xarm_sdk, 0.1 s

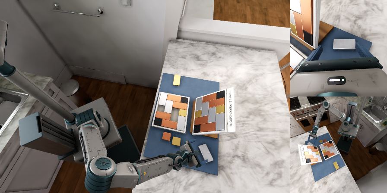R 552 -419 73, 82 -7 -57, -9 -100 -1, 110. Base. Camera 242 -425 988, 19 45 -87, 89 -46 -4
arm.set_servo_cartesian([552.2, -418.7, 73.1, -179.3, -55.0, -5.7])
arm.set_gripper_position(850)
base.move(0.0, 0.0, 0.0)

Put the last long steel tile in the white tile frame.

arm.set_servo_cartesian([570.1, -441.4, 57.0, -180.1, -55.2, -10.1])
